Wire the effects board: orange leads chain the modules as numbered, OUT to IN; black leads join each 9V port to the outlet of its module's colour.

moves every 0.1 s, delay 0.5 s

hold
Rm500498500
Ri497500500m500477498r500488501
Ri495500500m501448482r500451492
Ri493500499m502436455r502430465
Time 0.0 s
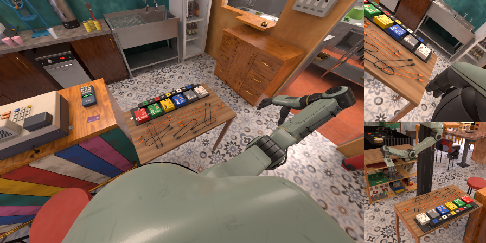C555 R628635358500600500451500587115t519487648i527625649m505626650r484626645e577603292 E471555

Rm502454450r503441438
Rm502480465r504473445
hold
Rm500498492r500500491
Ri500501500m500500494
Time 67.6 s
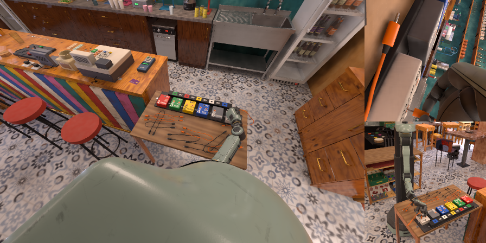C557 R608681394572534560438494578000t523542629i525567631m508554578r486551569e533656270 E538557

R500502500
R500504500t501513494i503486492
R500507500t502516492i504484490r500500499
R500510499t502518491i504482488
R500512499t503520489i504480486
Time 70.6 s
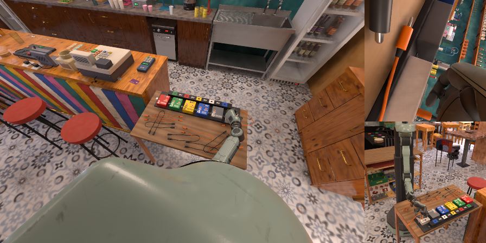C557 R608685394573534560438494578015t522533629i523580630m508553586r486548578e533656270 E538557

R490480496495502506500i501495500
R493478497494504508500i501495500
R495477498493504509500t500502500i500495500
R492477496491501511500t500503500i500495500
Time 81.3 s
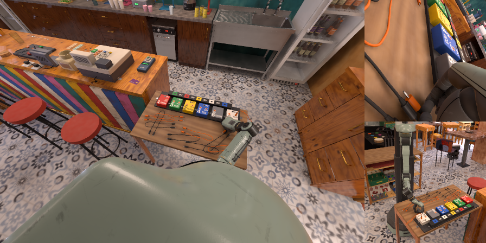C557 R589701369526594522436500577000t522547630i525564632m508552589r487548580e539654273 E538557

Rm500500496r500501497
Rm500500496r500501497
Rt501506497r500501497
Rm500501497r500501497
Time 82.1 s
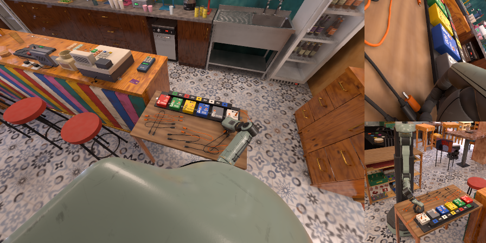C557 R589701369526594522436500577000t522547629i525563632m508552580r487549572e539654273 E538557

R488497501r500501499
R483497501i501493496
R481498501
R480501501t501507496
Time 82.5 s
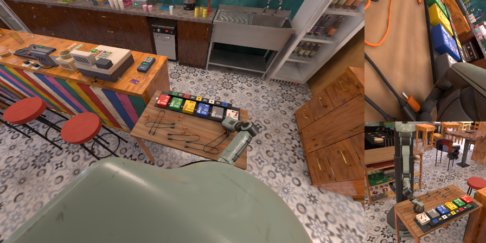C557 R589701369526594522436500577000t522547629i525563632m508554577r486550569e539654273 E538557

R482502501
R487503501
R492503501
R496503501i502492495
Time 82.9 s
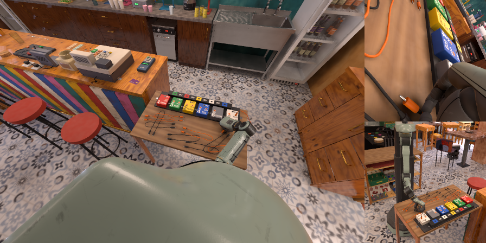C557 R584699369526594522436500577000t522547629i525563632m508554576r486552567e536655272 E538557

Rt502508496
hold
Rt501508496
hold
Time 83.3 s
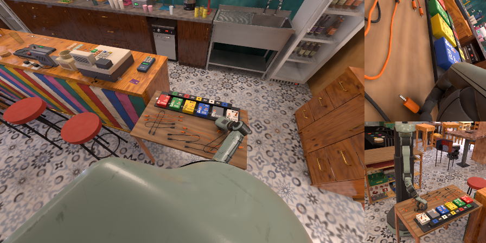C557 R576700369526594522436500577000t522547629i525563632m508554576r486552567e532657269 E538557

hold
Rt501506496i501494496r500499501
Rt500500498i499501498m500499505r500498505
Rt500492499i498510499m500500507r500499506
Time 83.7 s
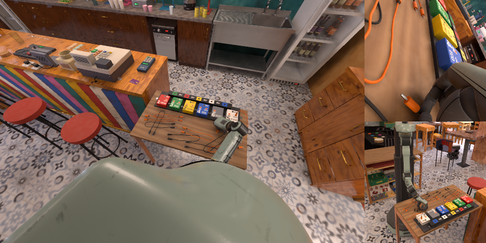C557 R575701369526594522436500577000t522547629i526563632m508554576r486552567e531657269 E538557

Rt500490500i498513500m500498510r500497509
Rt500490500i498511500r500498508
Rt500495500i499505500m500500506r500499506
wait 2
Rt500500501
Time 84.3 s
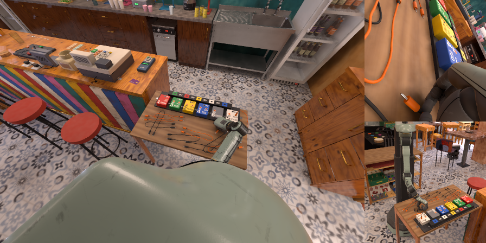C557 R575701369526594522436500577000t522546628i525566630m508553580r487550571e531657269 E538557

hold
hold
hold
hold
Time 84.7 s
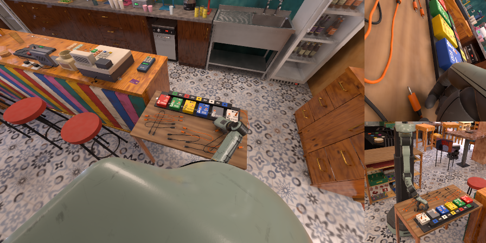C557 R575701369526594522436500577009t522536628i523577630m508552589r487548579e532657269 E538557

R500496500i500499500
R500492499t500503499i500497499m500500499r500500499
R501487499t501506498i501494498m500500496r500500496
R502483500499501502500t500507497i501493497
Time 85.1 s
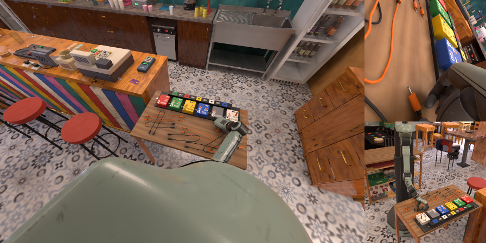C557 R575701369526594522436500577009t522536629i523577630m508553589r487549580e532657269 E538557

R505483500495504507500t500498500i500501501m500500502r500500502
R508485499491508512500t499496501i499504502m500500503
R511488499488510516500r500500503
R513491499487512520500m499500501
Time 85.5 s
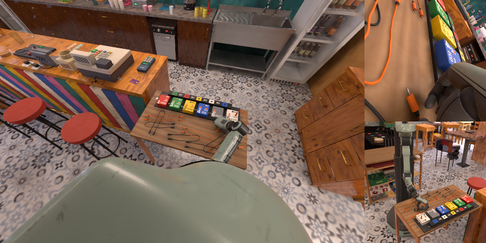C557 R575699369526594522436500577008t522537629i524576630m508553589r487549579e532657269 E538557

R514492498488513522500
R514492497489513522500m500500501
R514493497490513521500
R513494498492512520500
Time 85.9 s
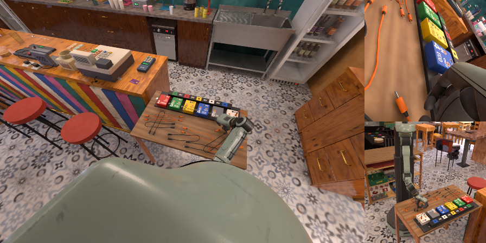C556 R577692369518597513441500581005t522539628i524574630m508552589r487548579e536655274 E538557

R510495498494509515500
R506497498497505510500
R502499499499502505500
hold
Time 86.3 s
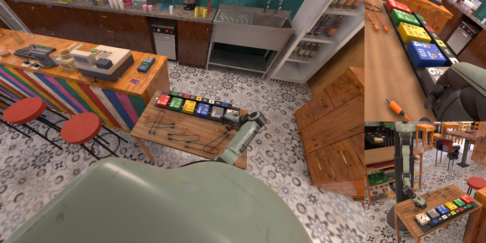C557 R581689367487599494458500591007t522537628i524575631m508552589r487549580e549647283 E538557

hold
R496503500
R491507499500501500500
R485512498
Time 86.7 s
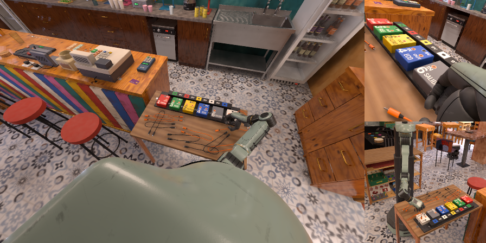C557 R584686366462592488471500596008t522537628i524575631m508552590r487549580e557641286 E538557

R480515499500502499500
R477517499
R477518498500501500500
R483517499
